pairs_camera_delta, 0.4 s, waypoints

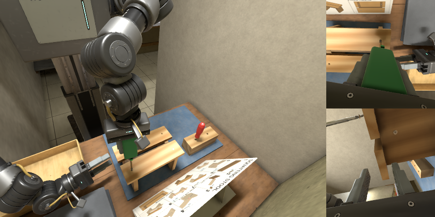R -222 206 600, 76 -39 52, -9 73 67, 41. L -103 120 466, -10 73 68, -94 17 -31, 42. Base. Camera 723, 9 -73 -68

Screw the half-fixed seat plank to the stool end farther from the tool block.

R: position x=+1 y=+2 z=+0 rotation rx=+0.1 ry=-0.1 rz=+0.1 | L: position x=+1 y=+12 z=+8 rotation rx=-0.3 ry=+0.5 rz=+0.2 grip=-10 | base forward=+0 left=+0 turn_left=+0.0
